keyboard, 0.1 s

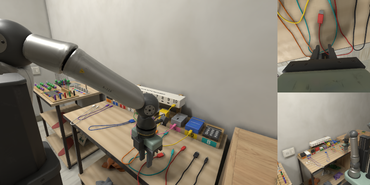R 33 384 364, 2 100 1, 64 0 -77, 28. Base. Camera 423, 1 31 95, 100 -2 0

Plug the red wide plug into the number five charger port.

> d9 r6 w7 i2 l3
